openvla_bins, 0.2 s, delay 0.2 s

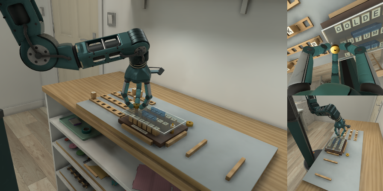R -26 31 766, -6 93 37, -11 36 -93, 26, tips 0 -23 153, 19 11 153, -17 10 153. Base. Camera 402, 6 -93 -37

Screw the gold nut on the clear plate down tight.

128 128 128 124 161 143 13 128 134 126 122 124 125 133 125 125 128 128 128
